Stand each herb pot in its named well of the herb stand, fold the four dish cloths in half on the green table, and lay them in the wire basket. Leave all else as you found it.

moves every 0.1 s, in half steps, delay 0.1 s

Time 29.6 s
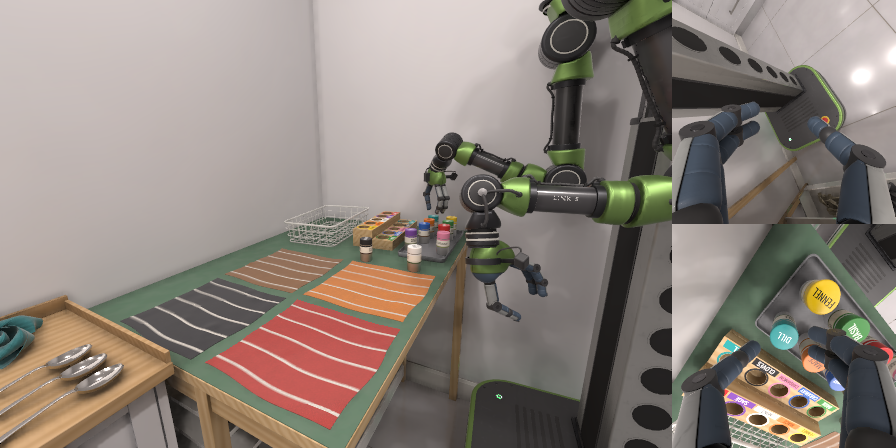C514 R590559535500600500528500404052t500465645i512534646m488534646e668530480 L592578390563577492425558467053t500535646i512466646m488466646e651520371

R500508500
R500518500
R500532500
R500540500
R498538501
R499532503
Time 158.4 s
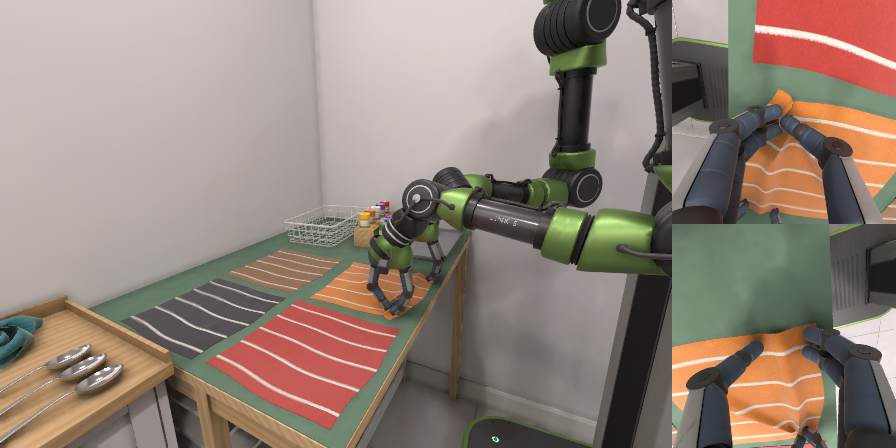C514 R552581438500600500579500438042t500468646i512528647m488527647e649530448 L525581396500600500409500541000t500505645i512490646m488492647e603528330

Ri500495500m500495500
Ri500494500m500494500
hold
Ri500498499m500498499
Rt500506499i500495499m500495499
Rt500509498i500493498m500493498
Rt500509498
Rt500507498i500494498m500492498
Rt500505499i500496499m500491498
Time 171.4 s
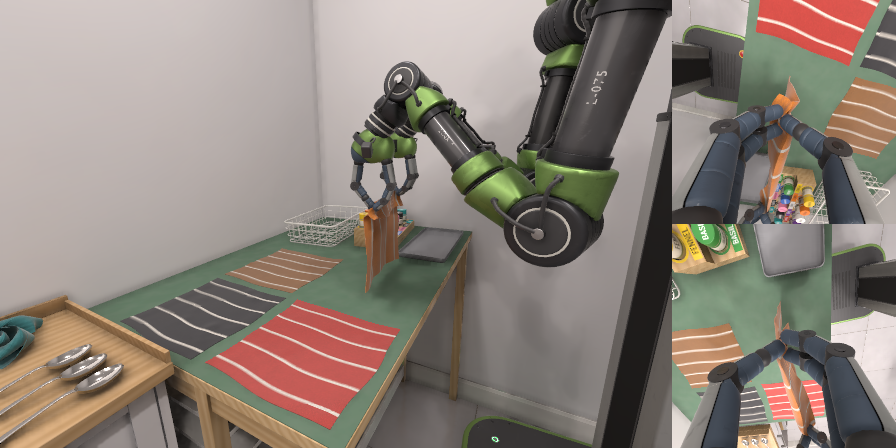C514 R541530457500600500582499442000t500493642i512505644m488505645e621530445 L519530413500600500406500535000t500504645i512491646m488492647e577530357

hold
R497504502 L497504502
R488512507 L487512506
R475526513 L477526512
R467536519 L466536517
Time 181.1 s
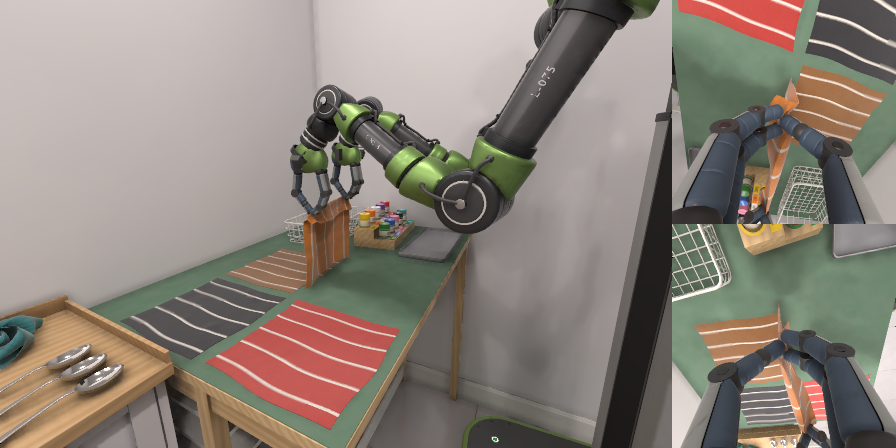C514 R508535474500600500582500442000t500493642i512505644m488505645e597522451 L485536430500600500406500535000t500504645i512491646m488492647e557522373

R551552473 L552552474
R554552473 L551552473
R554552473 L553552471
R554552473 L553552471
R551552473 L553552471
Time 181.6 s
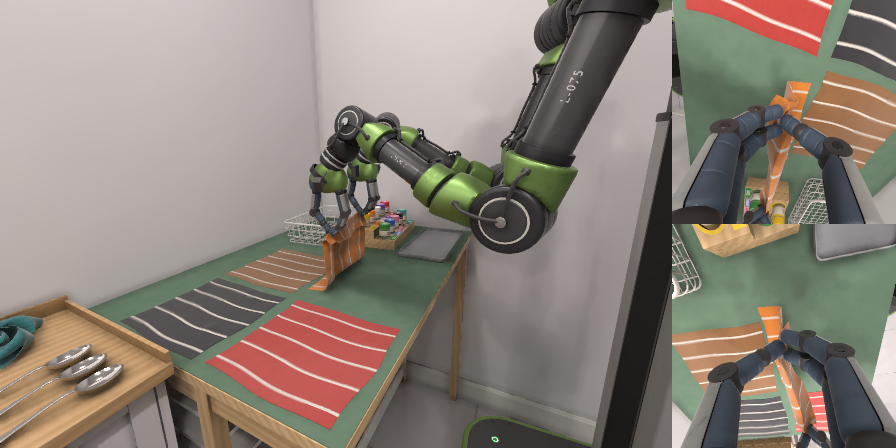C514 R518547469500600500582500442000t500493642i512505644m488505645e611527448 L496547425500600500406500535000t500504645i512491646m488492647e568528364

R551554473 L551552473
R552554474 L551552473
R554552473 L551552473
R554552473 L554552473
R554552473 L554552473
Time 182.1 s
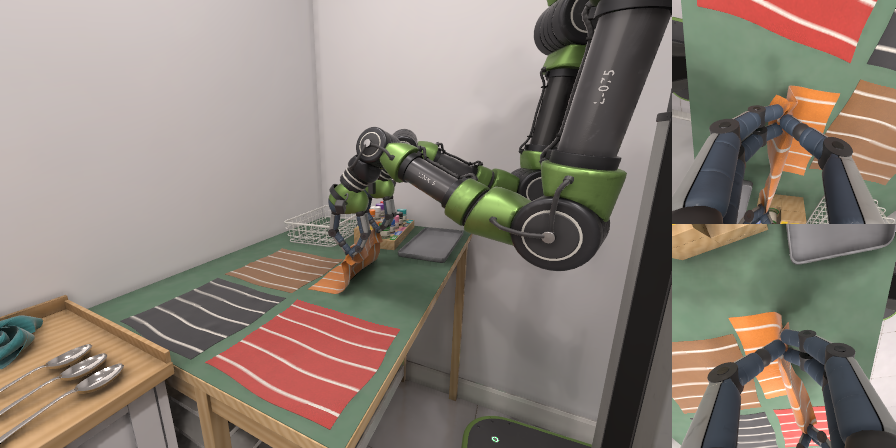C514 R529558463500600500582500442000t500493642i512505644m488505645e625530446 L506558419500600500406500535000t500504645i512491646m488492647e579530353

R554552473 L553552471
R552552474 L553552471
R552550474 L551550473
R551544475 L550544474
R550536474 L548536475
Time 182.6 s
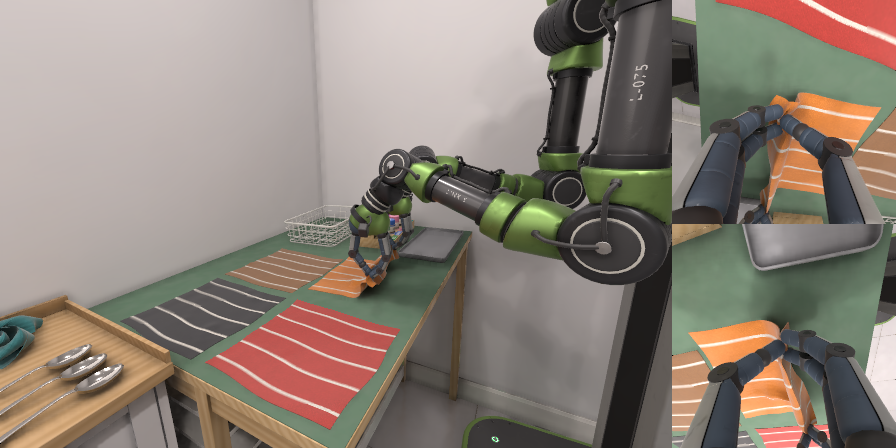C514 R541570457500600500582500442000t500493642i512505644m488505645e642531445 L518570413500600500406500535000t500504645i512491646m488492647e590531341

R549528476 L546530476
R544524477 L546524476
R539518480 L539518480
R531514485 L530512484
R518506491 L517506489
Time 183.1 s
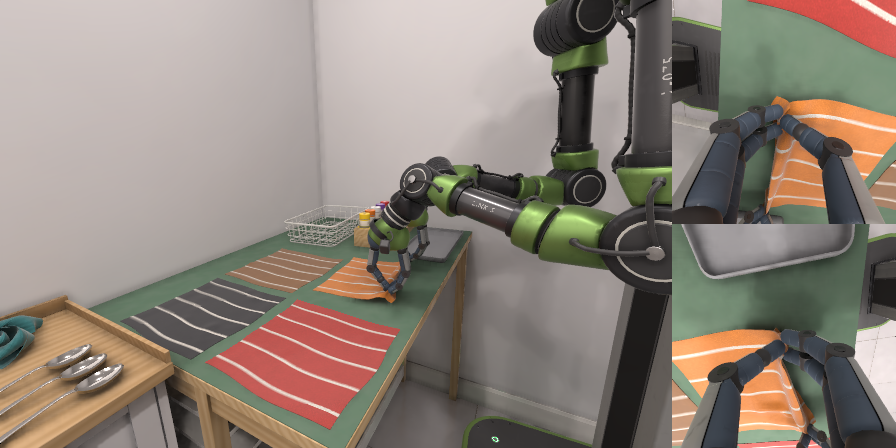C514 R550576453500600500582500442000t500493642i512505644m488505645e650530445 L527576408500600500406500535000t500504645i512491646m488492647e595530334

R510504496 L510504494
hold
hold
hold
R505492497 L505492497
R511484495 L510484494
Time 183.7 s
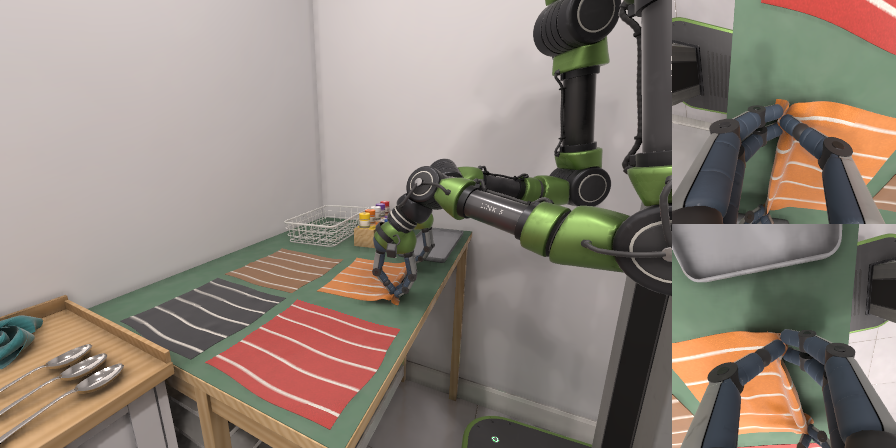C514 R552577452500600500582500442000t500493642i512505644m488505645e652530445 L529577407500600500406500535000t500504645i512491646m488492647e597529332

R521472489 L520472490
R531466485 L528466485
R541470479 L541472479
R549482476 L548482475
R552494474 L554494473
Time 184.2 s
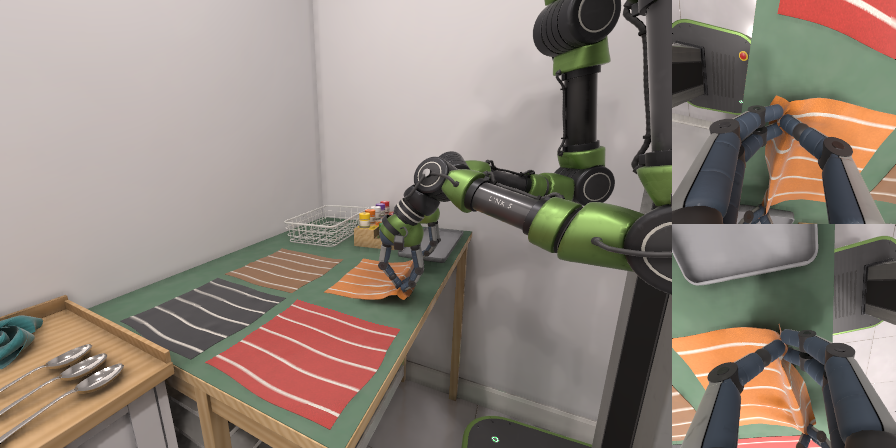C514 R556572449500600500582500442000t500493642i512505644m488505645e656529446 L533572405500600500406500535000t500504645i512491646m488492647e598528328

R552504474 L551502473
R548512475 L548512475
R543518478 L541518479
R536524482 L533526481
R529528486 L526530486
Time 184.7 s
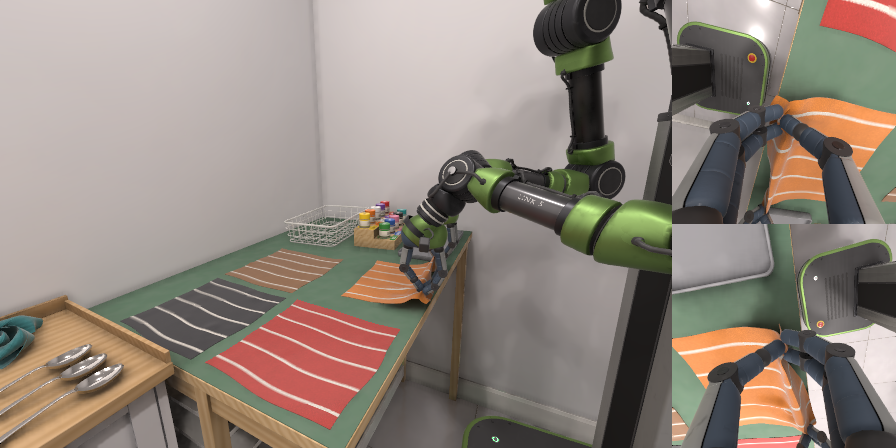C514 R566573444500600500582500442000t500493642i512505644m488505645e665526450 L544573400500600500406500535000t500504645i512491646m488492647e601525318

R521528489 L520528490
R516524492 L515522490
R511516495 L508514495
hold
L502502499
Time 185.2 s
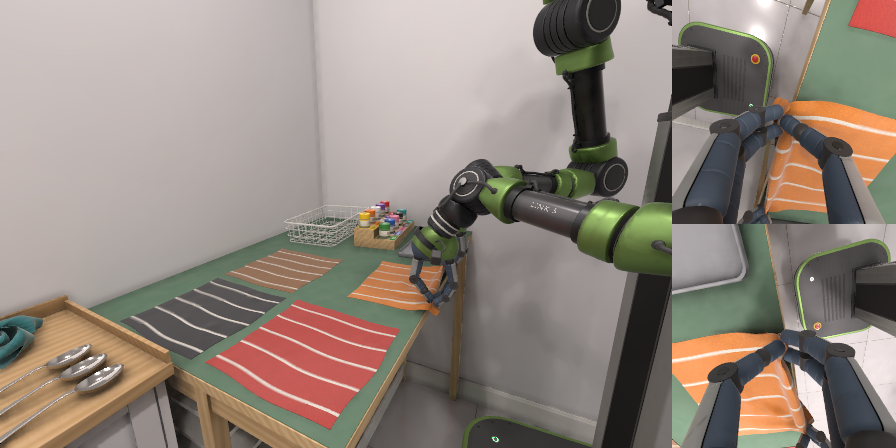C514 R571578442500600500582500442000t500493642i512505644m488505645e669525453 L548578398500600500406500535000t500504645i512491646m488492647e601524314

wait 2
Rt500505497i500496498m500495497 Lt500483490i500513494m500515493
Rt500492501i500509501m500508501 Lt500501497i500498498m500499498
Rt500478503i500522502m500521502 Lt500521501i500482501m500481500
Rt500473503i500522502m500528502 Lt500527501i500476501m500478500
Rt500479502i500522501 Lt500526502i500477502m500476501
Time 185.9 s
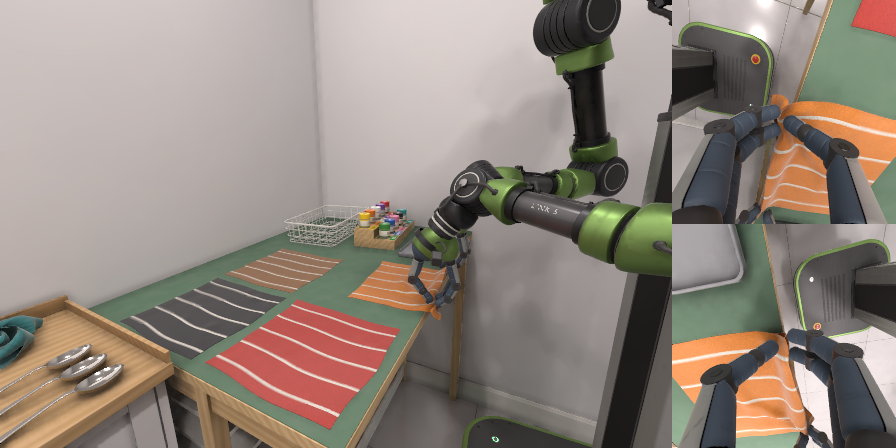C514 R571578442500600500582500442019t500480644i512517646m488516646e669525453 L548578398500600500406500535013t500514644i512483646m488485646e601524314

Lt500516500i500487500
Ri500508500 Li500495500
Lt500503500
hold
hold
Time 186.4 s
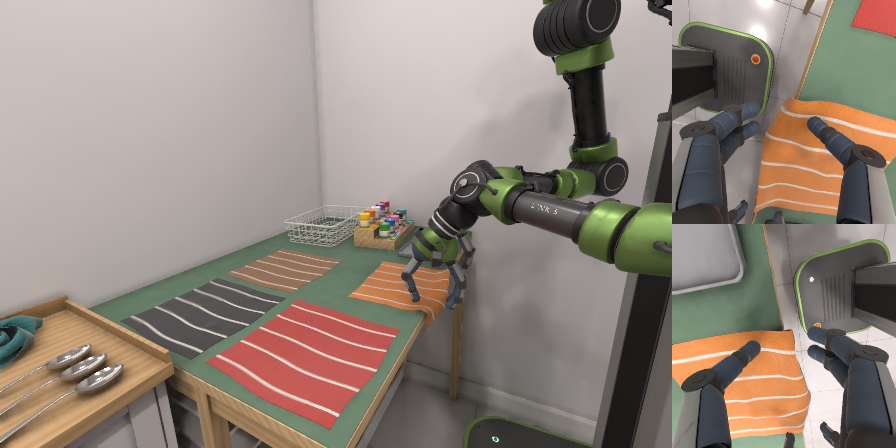C514 R571578442500600500582500442052t500465645i512534646m488534647e669525453 L548578398500600500406500535052t500535645i512466647m488466646e601524314

hold
hold
hold
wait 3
R502496499 L502498499
R502492499 L502492499
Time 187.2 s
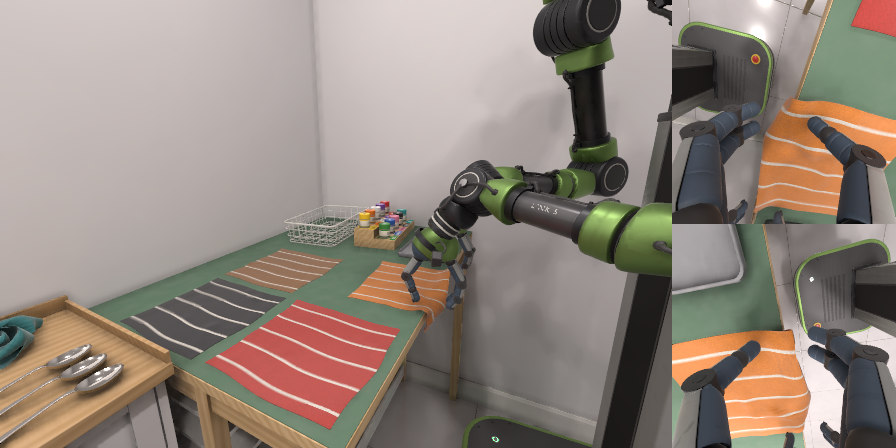C514 R571578442500600500582500442052t500465645i512534646m488534647e669525453 L548578398500600500406500535052t500535645i512466647m488466646e601524314

R500486500 L500486500
R498480501 L498480501
R494476501 L495476503
R489474505 L490474506
R484476508 L485476510
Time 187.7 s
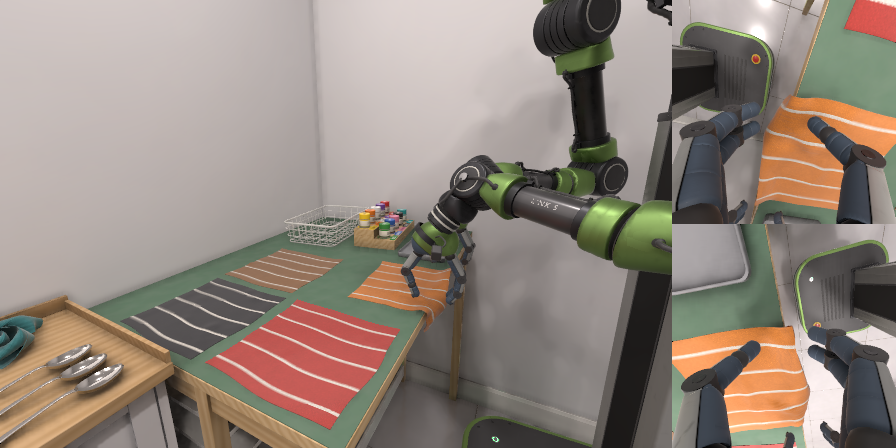C514 R570574442500600500582500442052t500465645i512534646m488534647e668525453 L547574398500600500406500535052t500535645i512466647m488466646e601524314

R479482511 L479482511
R475488513 L474486512
R474494514 L471492514
R477496512 L475496513
hold
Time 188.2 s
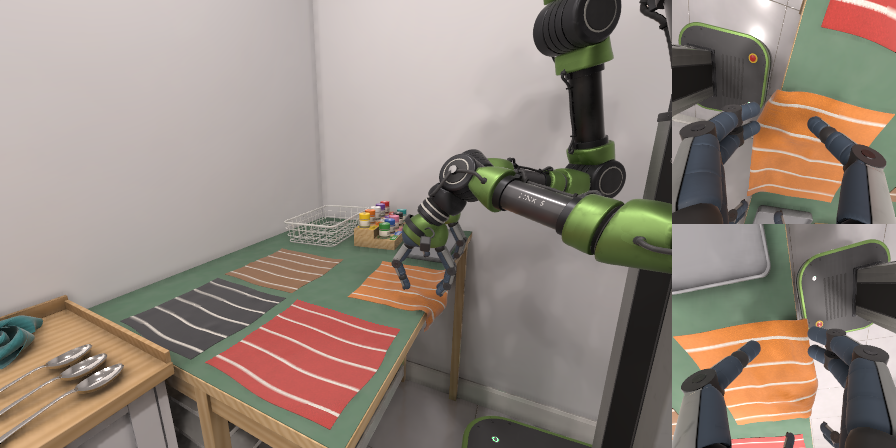C514 R566572444500600500582500442052t500465645i512534646m488534647e665526450 L542572400500600500406500535052t500535645i512466647m488466646e601525319

hold
R498500501
hold
hold
hold
hold
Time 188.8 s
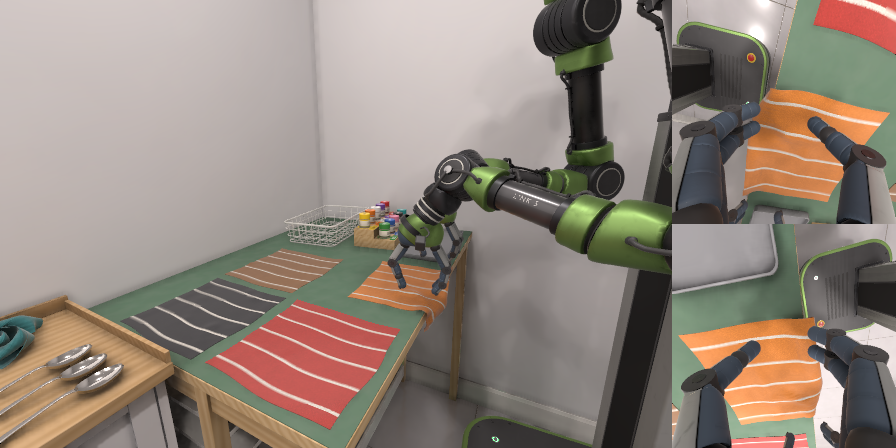C514 R564572445500600500582500442052t500465645i512534646m488534647e663527449 L541572401500600500406500535052t500535645i512466647m488466646e601526321

R496504500 L495504503
R489510502500498500500 L487512506500502500500
R476520503500496500500 L477520512
R467528507500494500500 L467528516500504500500
R464532506 L467530519500504500500
R468532506500496500500 L468530517501504502500
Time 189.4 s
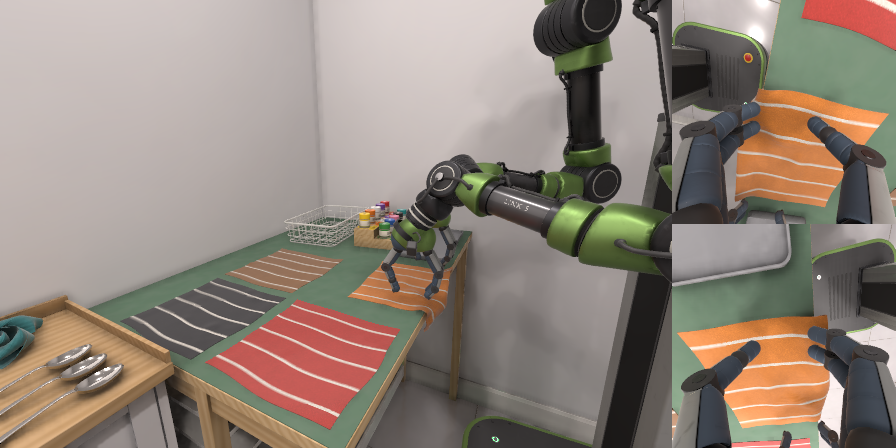C514 R560575446500600500583500444052t500465645i512534646m488534647e660528448 L537575403500600500407500536052t500535645i512466647m488466646e600527324

R479528504 L480526510501504502500
R489524502 L489522505
R497518499 L497520502
R502516499 L500516500500500500500
R502510499 L502512499
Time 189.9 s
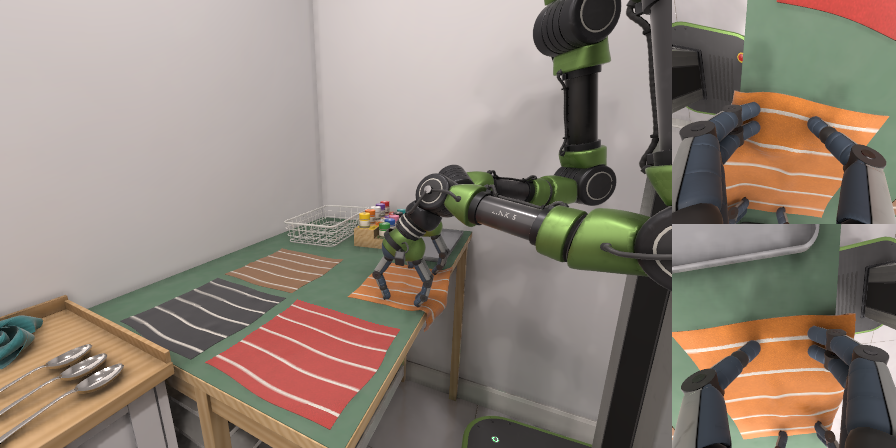C514 R556581447500600500584500445052t500465645i512534646m488534647e657529447 L533581405500600500407500538052t500535645i512466647m488466646e599528327

hold
hold
Rt500504500i500497501m500496500 Lt500496500i500504500m500504500
Rt500505500i500496500m500495500 Lt500495500m500505500
hold
Rt500505500i500496500m500495500 Lt500499500m500505500
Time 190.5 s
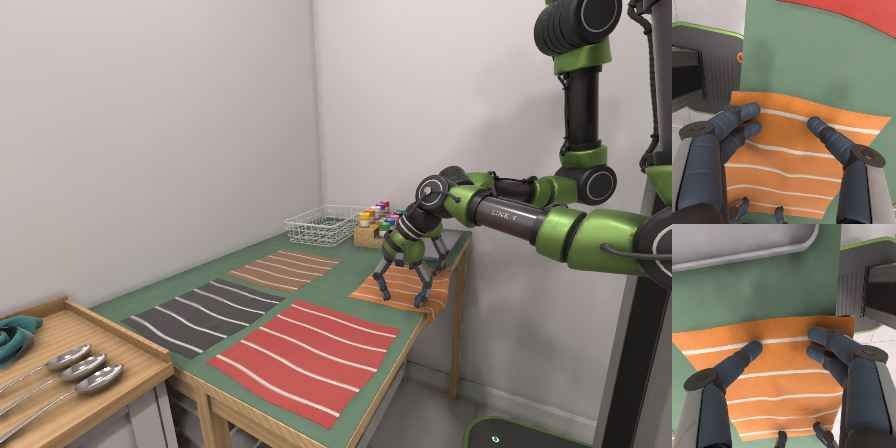C514 R557581446501600500584499445047t500468645i512533646m488531646e656529447 L533581405500600500407500538050t500534646i512466646m488468646e599528328

Rt500505500m500495500 Lt500501500
Li500504501
Rt500505500i500501500m500495500 Li500499500m500505500
Rt500505500m500495500
Rt500505500 Lm500505500
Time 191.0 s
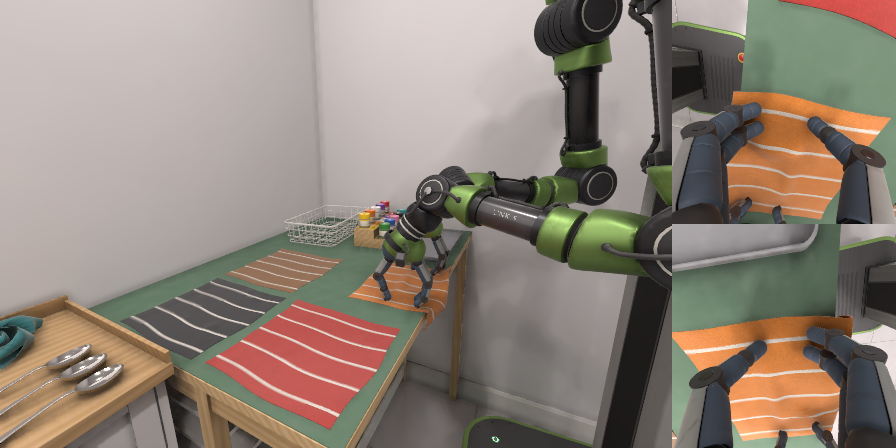C514 R557581446500600500584500445041t500473645i512533646m488529647e657529447 L534581405500600500407500538050t500535646i512467646m488470646e599528328

Rt500505500i500501501m500499500 Lt500498500i500500501m500501500
Rt500505500 Lt500495499i500503500m500504499
Rt500505500 Lt500492499i500506500m500506499
Rt500505500 L500506500t500492498
Rt500506500m500499500 Lt500494499i500507500m500506499
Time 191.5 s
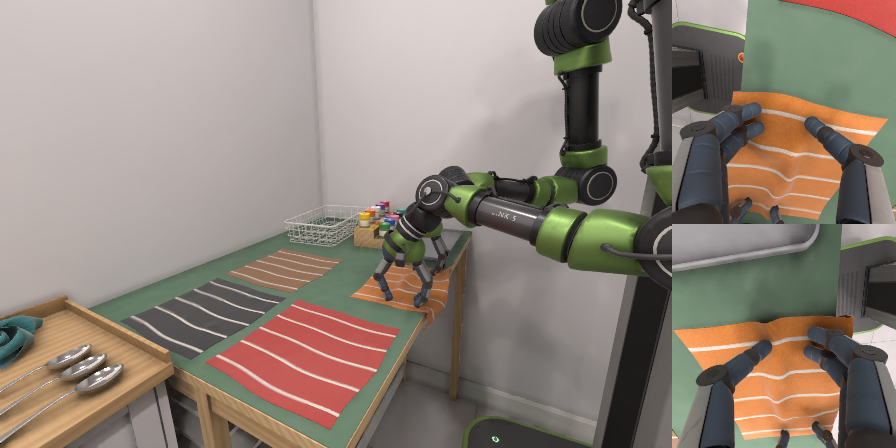C514 R556581447500600500584500445036t500479646i512533646m488529647e657529447 L534581405500600500407500538044t500530645i512467646m488472646e599528328

Rt500506500 Lt500495499i500508499m500505499
Rt500506500 Lt500496500m500504500
Rt500504498i500497499m500497499 Li500509500m500504500
Rt500507497i500493499m500494499 Lt500497500
Rt500509496i500492499m500492498 Li500510500m500503500
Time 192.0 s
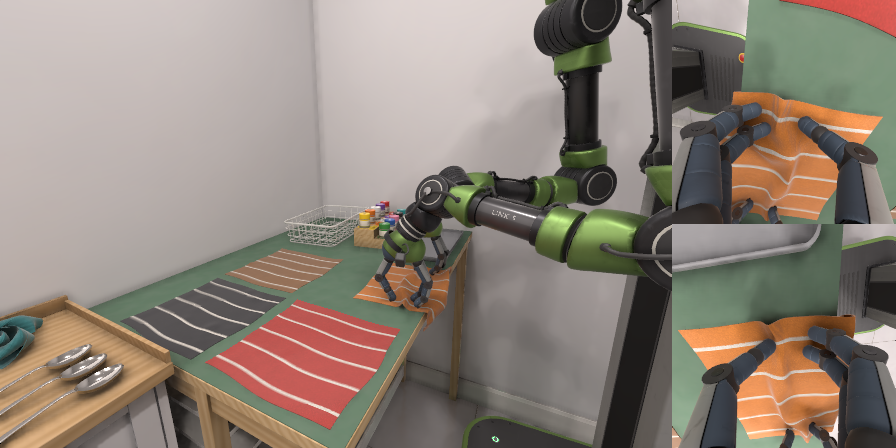C514 R556581447500600500584500445030t500483646i512534646m488527647e657529447 L534581405500600500407501538034t500524644i512468646m488479645e599528328

Rm500494499 Lt500497500i500511499
Rt500504499 Lm500502500
Rt500502500i500494500m500498500 Lt500498500i500511499m500502500
Rm500498500 Li500512499m500502500
Rt500502500i500494500 Lt500498500m500502500
R498504501i500493499m500498500 Li500512499m500502500
Rt500502500 Li500512499
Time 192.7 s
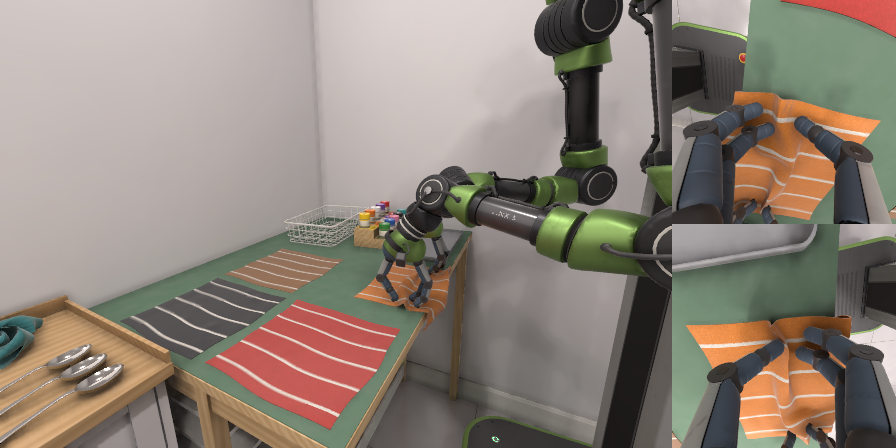C514 R557581446500600500584500445015t500492643i512529646m488519645e657529447 L534581405501600499407501538026t500519644i512469646m488483645e599528328

Rm500498500 Lt500498500i500513499m500502500
Rt500502500i500494500
Rm500498500 Lt500498499
Ri500494500 Li500514498m500502499
Rt500501500i500493499m500498500 Lm500502500
Rt500501500
hold
Rt500502500m500499500
Ri500495500m500499500 Lt500499500
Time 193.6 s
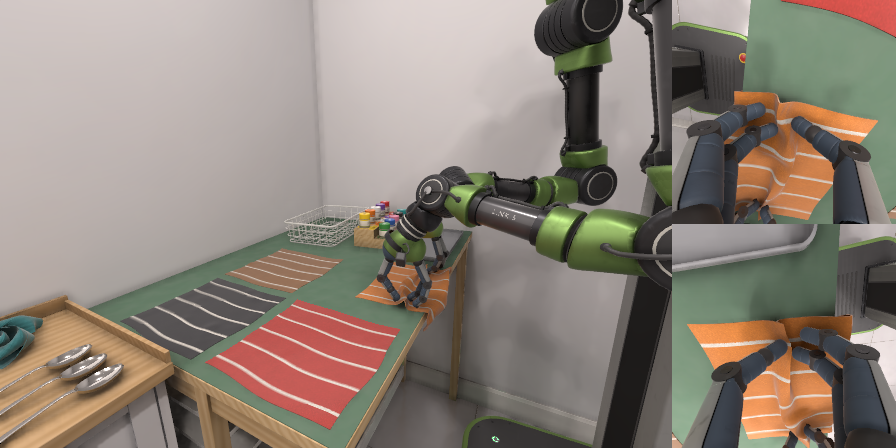C514 R557581446500600500584500445008t500495643i512525646m488516645e657529447 L534581405501600499407501538021t500517643i512472647m488487645e599528328

Li500512498
Rt500501500i500494500m500498500
Rt500502499i500494499
Lt500499500m500501499
Ri500494499m500498500 Li500509499
Rt500501500 Lm500501500
hold
Ri500495499
Rt500501500m500499499 Li500509499m500501500
Ri500495499 Lt500499500
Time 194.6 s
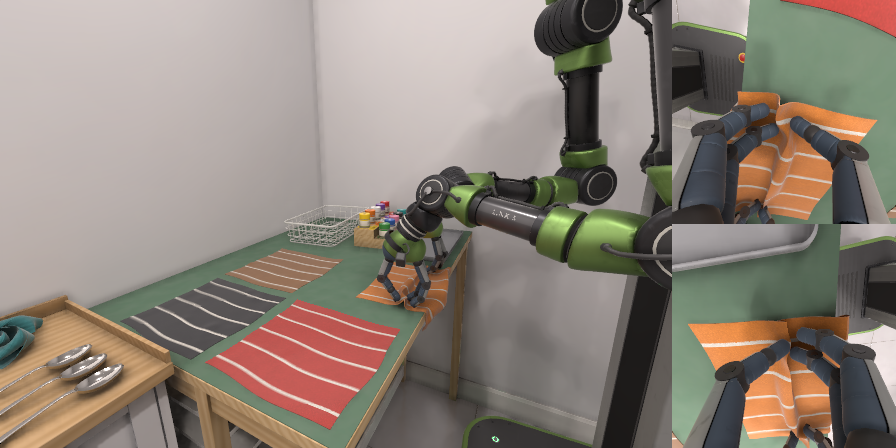C514 R557581446500600500584500445002t500498643i512522646m488513645e657529447 L534581405500600500407501538016t500515643i512476646m488488645e599528328

hold
Li500510499
Rt500505498i500492499m500496499 Lt500495498i500513497m500504498
Rt500509495i500489497m500493497 Lt500491497i500516496m500508497
Rt500509495i500489497m500492497 Lt500491497i500516496
Rt500508496 Li500512497m500506498
Rm500492498 Lt500495498i500509498m500506498
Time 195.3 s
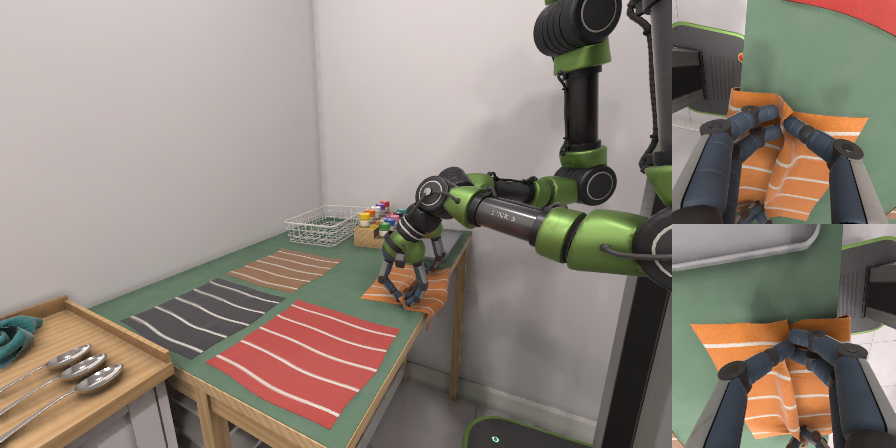C514 R556582447500600500584500445000t500502640i512513643m488512644e657529447 L534582405500600500407500538002t500508641i512487644m488492643e599528328

Ri500496499 Li500508498m500507498
Lt500494498
Rt500507497m500491497
Ri500496499 Li500507498m500507498
R500494500 L500494500
R500488500i500495499 L500488500t500493498i500508498
R500478500t500508496m500490496 L500480500m500508497
